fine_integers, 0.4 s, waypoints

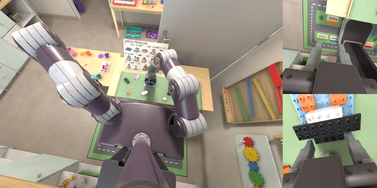R 445 -1 67, -1 0 -100, -2 -100 0, 74. L 232 389 209, 0 0 -100, 0 -100 0, 36. Base. Camera -2 11 898, 36 6 -93, 16 -99 0
44540,-139,6667,31394,-370,-111,7416,23229,38885,20855,31383,-78,-64,3559,0,0,0

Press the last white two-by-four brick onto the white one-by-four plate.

44397,-77,7353,31380,-230,-118,7410,23206,38896,20835,31381,-77,-63,3559,-1,4,1
